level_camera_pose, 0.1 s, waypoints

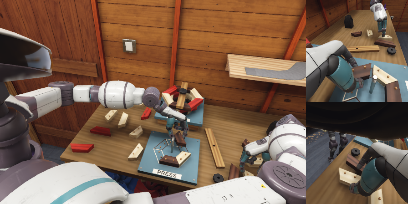R 458 780 543, -5 96 -27, -99 -1 14, 32, tips 22 22 153, 21 94 155, 9 55 93. L 143 752 717, 12 89 -44, -96 -1 -27, 19, tips 22 -30 153, 23 -84 154, 9 -56 78. Base. Camera 839, 1 60 80, 100 -1 0
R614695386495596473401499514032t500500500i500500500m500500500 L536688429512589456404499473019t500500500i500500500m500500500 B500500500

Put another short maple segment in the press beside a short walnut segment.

R614695386496596473401500514032i501500500 L543689425513589456404500471004t502478494i503521494m500501500
